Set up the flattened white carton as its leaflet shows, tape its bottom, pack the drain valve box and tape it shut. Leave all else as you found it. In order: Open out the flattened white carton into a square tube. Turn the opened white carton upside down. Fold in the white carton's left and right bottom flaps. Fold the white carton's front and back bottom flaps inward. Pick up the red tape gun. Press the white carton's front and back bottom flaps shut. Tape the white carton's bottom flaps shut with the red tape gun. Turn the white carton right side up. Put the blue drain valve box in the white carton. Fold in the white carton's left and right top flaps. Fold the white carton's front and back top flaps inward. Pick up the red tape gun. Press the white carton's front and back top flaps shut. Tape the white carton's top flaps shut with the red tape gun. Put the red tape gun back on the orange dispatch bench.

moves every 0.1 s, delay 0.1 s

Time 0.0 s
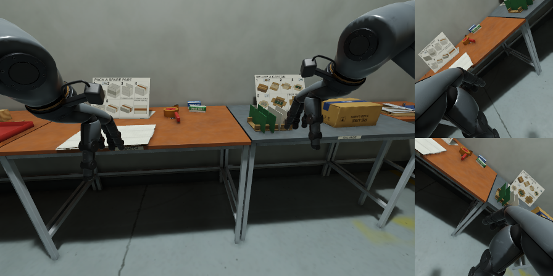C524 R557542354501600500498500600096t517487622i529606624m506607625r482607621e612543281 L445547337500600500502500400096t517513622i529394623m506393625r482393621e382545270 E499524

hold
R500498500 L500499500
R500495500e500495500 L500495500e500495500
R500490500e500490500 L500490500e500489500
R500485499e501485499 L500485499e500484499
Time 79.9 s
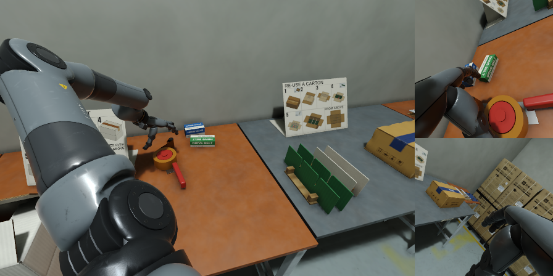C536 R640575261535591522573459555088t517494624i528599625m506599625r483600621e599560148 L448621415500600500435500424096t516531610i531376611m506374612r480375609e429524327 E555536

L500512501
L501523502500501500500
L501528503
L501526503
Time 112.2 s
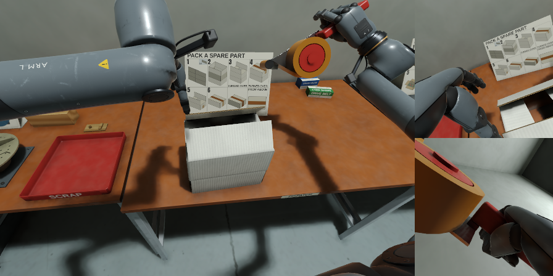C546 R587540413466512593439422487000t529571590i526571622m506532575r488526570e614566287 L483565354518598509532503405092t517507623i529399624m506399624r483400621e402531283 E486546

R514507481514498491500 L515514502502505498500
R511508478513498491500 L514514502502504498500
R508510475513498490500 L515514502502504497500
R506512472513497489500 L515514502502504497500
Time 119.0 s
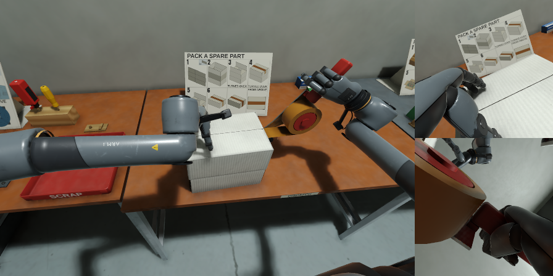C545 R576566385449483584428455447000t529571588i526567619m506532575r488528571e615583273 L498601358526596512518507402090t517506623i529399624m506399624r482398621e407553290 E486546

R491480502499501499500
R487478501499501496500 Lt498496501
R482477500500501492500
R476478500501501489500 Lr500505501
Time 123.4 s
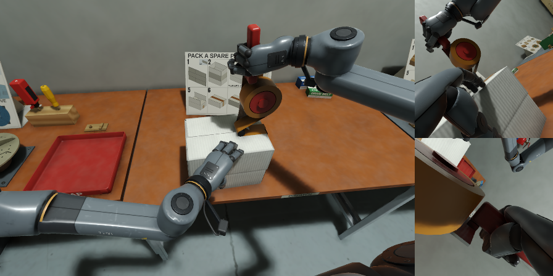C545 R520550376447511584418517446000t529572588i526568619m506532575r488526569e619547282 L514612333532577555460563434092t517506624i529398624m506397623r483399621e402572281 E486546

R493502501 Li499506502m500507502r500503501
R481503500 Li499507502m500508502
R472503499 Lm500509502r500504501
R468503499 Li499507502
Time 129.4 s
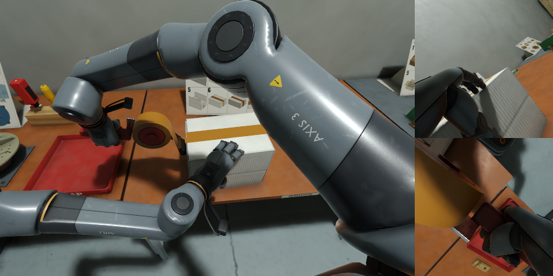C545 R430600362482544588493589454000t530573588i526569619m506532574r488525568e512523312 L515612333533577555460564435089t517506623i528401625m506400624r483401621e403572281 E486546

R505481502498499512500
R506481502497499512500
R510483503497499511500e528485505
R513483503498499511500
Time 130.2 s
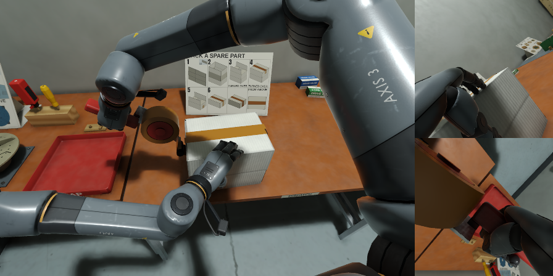C545 R437585363465539586460576449000t530573588i526569619m506532574r488525568e536511317 L515612333533577555460564435088t517506623i528402625m506400625r483401621e402572281 E486546

R526483506497500514500
R527486506498500511500 Li500504500
R520494504
R510499502
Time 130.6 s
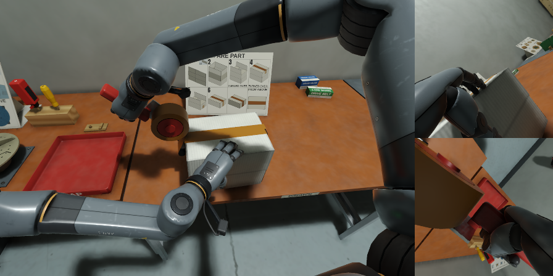C545 R446578365459534585446566448000t530573588i526569619m506532574r488526568e553510318 L514612333533576555460564435088t517506623i528402625m506401624r483401621e402572281 E486546

R504501502
R503502502 Li500503501
hold
R496502500500499497500
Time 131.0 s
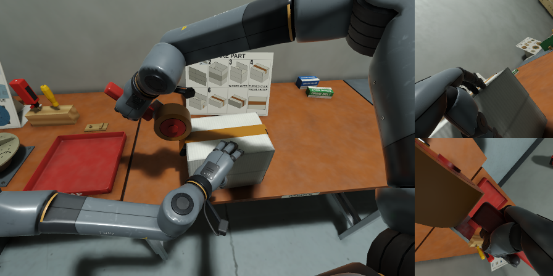C545 R448578365459534585446565447000t530573588i526569619m506532574r488525568e556510318 L515612333533577555460564435088t517506623i528401625m506400624r483401621e403572281 E486546

R482504498500499495500
R473502496500499494500
R475498496 Li500503501
R484496497
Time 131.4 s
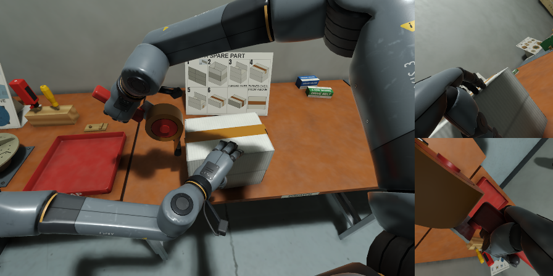C545 R440579364459535584449568447000t530573588i526569619m506532574r488526568e549511318 L515612333533577555460564435088t517506623i528401625m506400624r483401621e403572281 E486546

hold
hold
hold
hold
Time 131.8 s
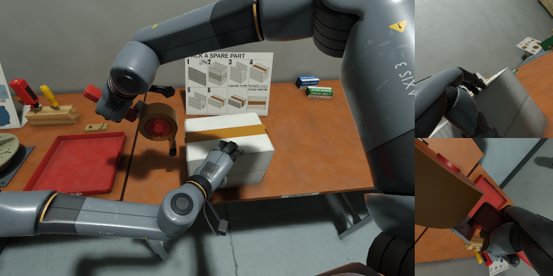C545 R437578364459535585449568448000t530573588i526569619m506532574r488526568e545511318 L515612333533577555460564435089t517506623i528401625m506400624r483401621e402572281 E486546

hold
Li500503500
R501500499
Lm500517500
Lm500517501
R501500501 Li500502501
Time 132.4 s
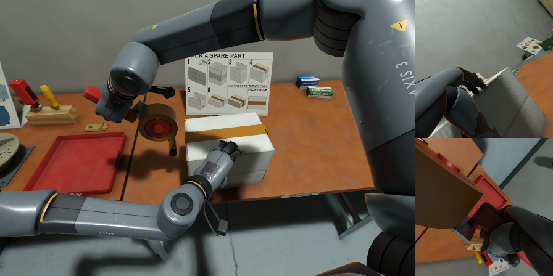C545 R437578363459535584449568447000t530573588i526569619m506532574r488526568e545510318 L515612333533577555460564435088t517506623i528401624m506400624r483401621e402572281 E486546

hold
R501496501
R501477500499500502500
R501457499499500505500
R509449500498500507500
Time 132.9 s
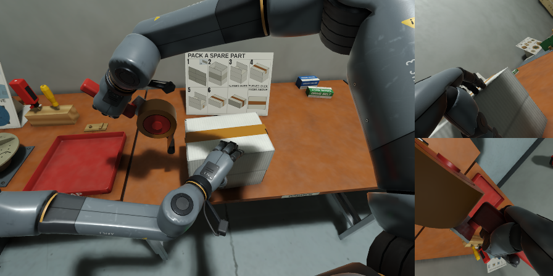C545 R437572363458533584447566447000t530573588i526569619m506532574r488526568e547510317 L515612333533577555460564435089t517506623i528401625m506400625r483401621e403572281 E486546

R516449502497500508500
R522450504498500509500 Lm500518500
R524453505498500510500
R523457503496499511500 Li500503501
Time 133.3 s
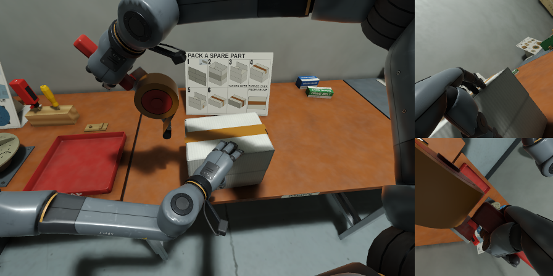C545 R444549363454529584438557446000t530573588i526569619m506532574r488526568e560508316 L515612333533577555460564435089t517506623i528401625m506400625r483401621e402572281 E486546

R521463500494498512500 Lm500518500
R515478495492497513500
R510493492490496513500
R508501491489496513500 Lm500518500
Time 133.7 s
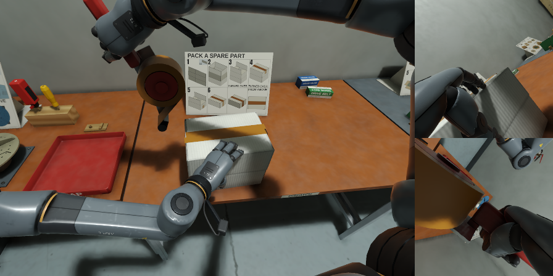C545 R451536361445527579430538439000t530573588i526569619m506532574r488526569e574513315 L515612333533577555460564435089t517506623i528401625m506400625r483401621e402572281 E486546

R509501491489497514500
R511501491489498514500
R512501493489499514500 Li500503500
R512501494489499514500
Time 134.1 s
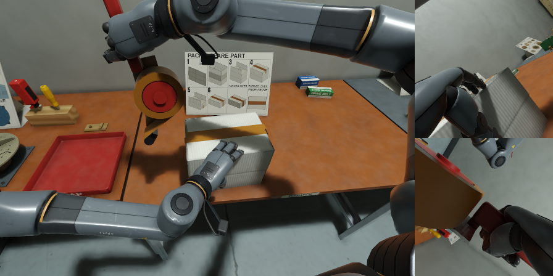C545 R455536356437526573427511433000t530573588i526569619m506532574r488526569e584526316 L515612333533577555460564435089t517506623i528401625m506400625r483401621e402572281 E486546

R513501495489500514500
R515501496488501514500
R515501497488501514500 Lm500518500
R516501499488502514500
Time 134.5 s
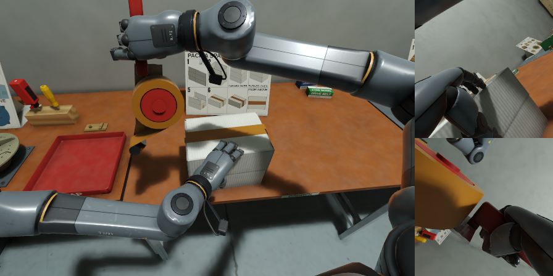C545 R460536353432524569427483433000t530573588i526569619m506532574r488526569e592541314 L515612333533577555460564435088t517506623i528401625m506400624r483401621e402572281 E486546

R517501500488504514500
R518501501489504514500
R519502502489505514500
R520503503488506513500
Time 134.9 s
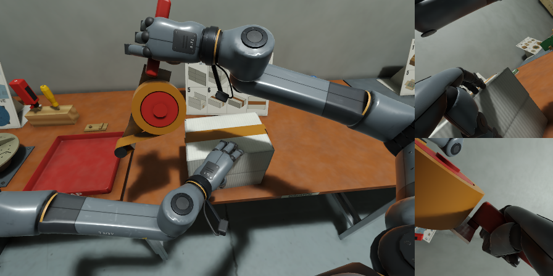C545 R468536353430520569430457442000t530573588i526569619m506532574r488526569e597558310 L515612333533577555460564435088t517506623i528401625m506401624r483401621e402572281 E486546

R520504504488506513500
R521505505488506513500 Lm500518500
R523505506488507513500
R523506506488507513500 Li500502501
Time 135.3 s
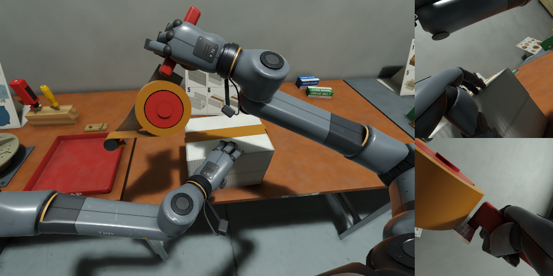C545 R477538354433518572437435458000t530572588i526569619m506532574r488526569e600574302 L515612333533577555460564435088t517506623i528401625m506401624r483401621e402572281 E486546

R524508507488508513500
R525509508488509512500
R526510508488509512500
R526511508489509512500
